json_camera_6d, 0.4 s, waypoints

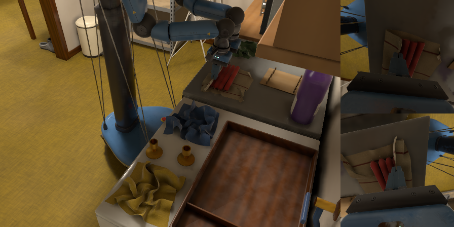R 195 -168 1246, -7 72 69, -89 -36 29, 2. L 253 -241 1326, -7 72 69, 89 36 -29, 2. Base. Camera 1610, 0 -74 -67
{"right": {"position": [0.195, -0.168, 1.246], "rotation": [-0.457, 0.593, -0.663, -0.887, -0.364, 0.285], "gripper": 0.002}, "left": {"position": [0.253, -0.241, 1.326], "rotation": [0.459, -0.592, 0.662, 0.885, 0.365, -0.288], "gripper": 0.002}, "base": [0.000, 0.000, 0.000]}

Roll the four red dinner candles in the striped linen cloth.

{"right": {"position": [0.218, -0.156, 1.240], "rotation": [-0.458, 0.596, -0.660, -0.860, -0.485, 0.158], "gripper": 0.003}, "left": {"position": [0.274, -0.230, 1.320], "rotation": [0.460, -0.591, 0.663, 0.857, 0.491, -0.156], "gripper": 0.003}, "base": [0.000, 0.000, 0.000]}
